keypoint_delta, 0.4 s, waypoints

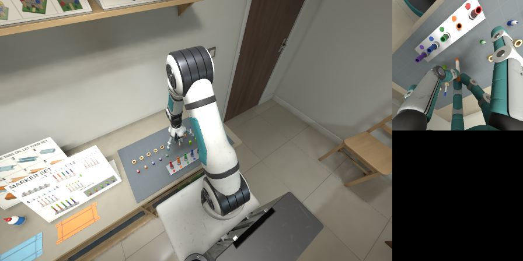R -111 799 529, 0 100 0, -55 0 84, 3, tips 0 -8 144, 91 -29 145, 7 9 145, -6 8 145, -94 -30 143. Base. Camera 1000, 0 80 60, 100 0 0

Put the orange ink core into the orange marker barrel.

R490489426503500494498500501t500520485i499500500m487483486r512484486l502500501 B500500500
